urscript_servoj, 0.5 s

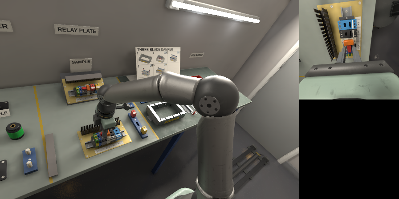R joints -14 23 9 107 -5 50 116, 491 178 88, 0 0 -100, -100 1 0, 21. Torso joints 476. Camera 95 368 696, 54 -55 -64, -51 -82 26
servoj([-0.2422, 0.4037, 0.1658, 1.8628, -0.0858, 0.8775, 2.0258])
rq_move(207)
set_torso([0.476])

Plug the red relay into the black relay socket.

servoj([-0.0548, 0.4136, 0.1111, 1.7883, -0.0554, 0.9381, 1.7653])
rq_move(168)
